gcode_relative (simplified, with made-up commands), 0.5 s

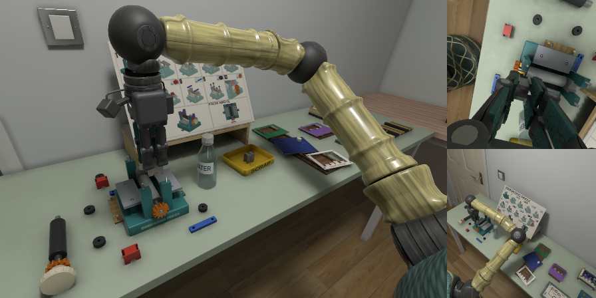R 659 -150 197, 0 0 -100, 78 -62 1, 20. Base. Camera 395 201 458, 25 -83 -49, -95 -31 5

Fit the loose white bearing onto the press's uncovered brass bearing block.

G91 G1 X4.2 Y-1.9 Z-33.5 A0.0 B0.0 C0.0 S12.0
